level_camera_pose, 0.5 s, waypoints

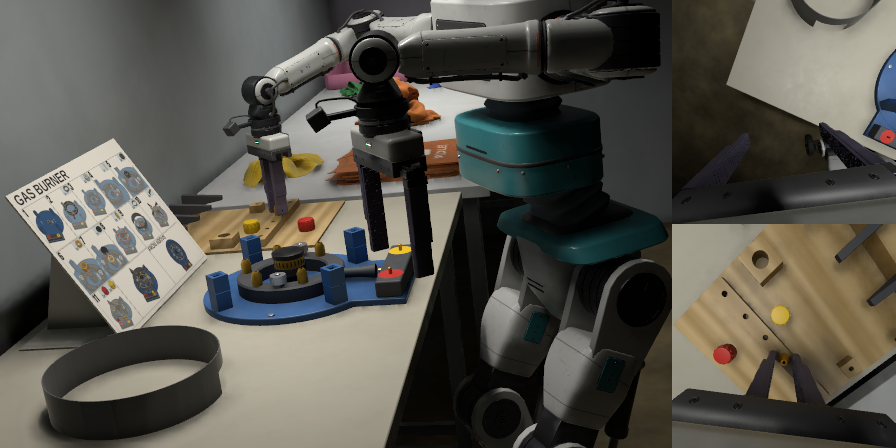R -204 549 2103, 0 100 0, -48 0 88, 30. L 28 409 1248, 0 100 0, -36 0 93, 128. Base. Camera 587, -4 28 96, 99 14 0
R449637776500600500452500588030 L507602562500600500464500593128 B500500500

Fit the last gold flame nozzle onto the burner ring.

R449637776500600500452500588000
